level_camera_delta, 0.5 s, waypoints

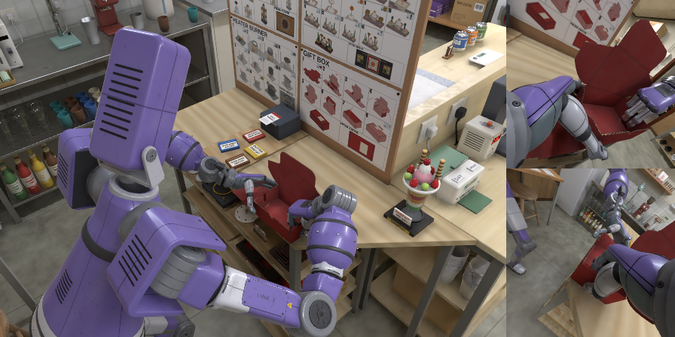R 83 922 763, -2 100 3, -73 -3 69, 1, tips 17 39 123, 24 56 124, 6 54 123, -10 43 55. L -1 913 879, 53 44 -73, -79 -5 -61, 96, tips 14 18 119, 21 -115 118, 4 -113 122, -13 -114 118. Base. Camera 1800, -4 66 75, 100 6 0

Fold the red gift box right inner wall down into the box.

R500515500499500501499t501516494i498494498m499495498r500500501 L501501501500500500500t501501500i500502502m500499499r500500500 B500500500
